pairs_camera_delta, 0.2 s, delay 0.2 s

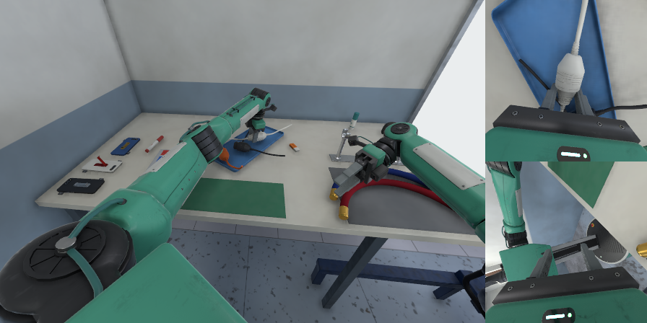R 260 67 527, -80 60 -4, 37 53 76, 59. L 49 -118 962, -10 67 73, 35 71 -61, 34. Camera 537, 0 -79 -62

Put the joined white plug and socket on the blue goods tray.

R: position x=+0 y=+0 z=+0 | L: position x=+2 y=+7 z=+6 rotation rx=+0.2 ry=+0.2 rz=+0.0 grip=-10
